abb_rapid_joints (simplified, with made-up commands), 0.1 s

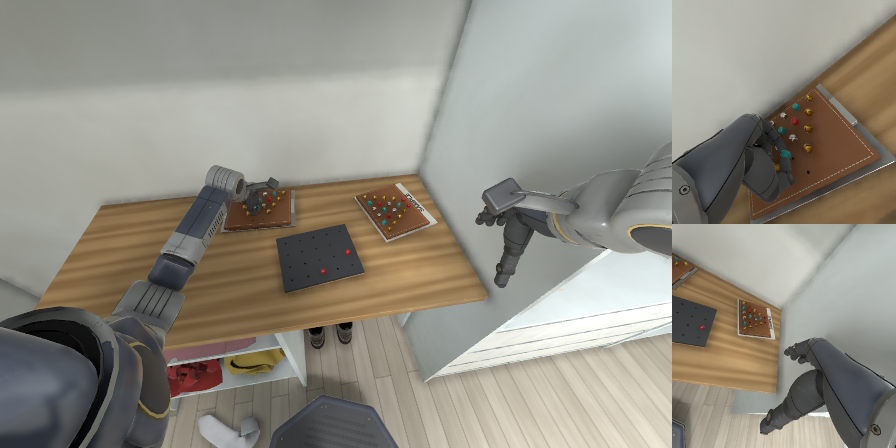R joints 58 94 -55 127 80 -100 64, 390 -181 297, 0 0 -100, 100 2 0, 96, tips 15 -12 123, 21 106 124, 4 106 125, -13 107 122, -28 104 102. L joints 47 49 -53 67 25 -65 23, 625 381 33, -1 0 -100, -95 -33 1, 2, tips 17 -34 106, 19 -57 108, 6 -45 63, -10 -43 56, -22 -42 51. Torso joints 560. Base. Camera 110 15 619, 65 13 -75, 19 -98 0
T_ROB_R: MoveAbsJ [57.8,94.2,-55.5,127.3,79.7,-100.5,64.3], v10, fine, tool0;
T_ROB_R: g_MoveTo 96.0;
T_ROB_R: Set_thumb [14.9,-12.1,123.1];
T_ROB_R: Set_index [21.1,105.7,124.2];
T_ROB_R: Set_middle [3.9,106.3,125.3];
T_ROB_R: Set_ring [-12.5,106.7,121.6];
T_ROB_R: Set_little [-28.2,104.4,102.2];
T_ROB_L: MoveAbsJ [46.7,49.4,-53.3,67.4,24.5,-65.4,22.9], v10, fine, tool0;
T_ROB_L: g_MoveTo 2.0;
T_ROB_L: Set_thumb [17.2,-34.0,106.3];
T_ROB_L: Set_index [18.6,-56.7,107.9];
T_ROB_L: Set_middle [6.3,-45.2,62.7];
T_ROB_L: Set_ring [-10.0,-43.2,55.7];
T_ROB_L: Set_little [-21.9,-42.0,50.5];
Set_torso [560.3];
Set_base [0.0,0.0,0.0];

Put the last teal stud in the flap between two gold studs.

T_ROB_L: MoveAbsJ [47.0,49.1,-53.4,67.3,24.9,-64.7,21.9], v20, fine, tool0;
T_ROB_L: g_MoveTo 0.0;
T_ROB_L: Set_thumb [18.5,-38.3,104.9];
T_ROB_L: Set_index [19.5,-51.9,105.5];
T_ROB_L: Set_middle [6.3,-45.1,62.7];
T_ROB_L: Set_ring [-10.1,-42.9,55.6];
T_ROB_L: Set_little [-21.4,-41.7,50.7];
